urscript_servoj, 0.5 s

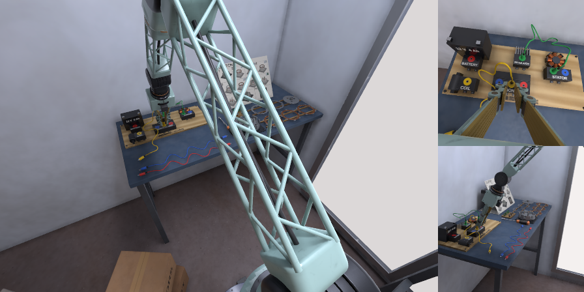R joints -3 49 92 -1 17 4, 1015 44 92, 39 1 -92, 0 -100 -2, 21. Torso joints 149. Base. Camera 53 172 744, 65 -33 -68, -45 -89 0
servoj([-0.0460, 0.8470, 1.5973, -0.0181, 0.2928, 0.0679])
rq_move(225)
set_torso([0.149])
set_base([0.000, 0.000, 0.0000])

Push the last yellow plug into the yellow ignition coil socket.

servoj([-0.0191, 0.8333, 1.4258, 0.1668, 0.7208, 0.0920])
set_base([0.000, 0.000, 0.0002])
